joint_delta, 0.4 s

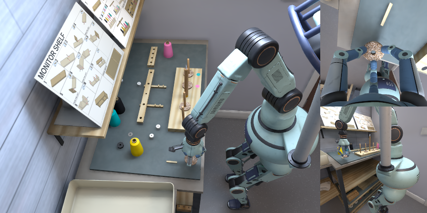R joints -29 18 121 -9 33 138, 353 199 939, 4 0 -100, -21 -98 -1, 40, tips 0 -27 147, 25 14 147, -24 14 147. Torso joints 283. Base. Camera 374 771 2053, 10 -61 -79, -100 -6 -8

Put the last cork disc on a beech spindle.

R608393542517553422485t500514495i483490493m516490493 B500500500
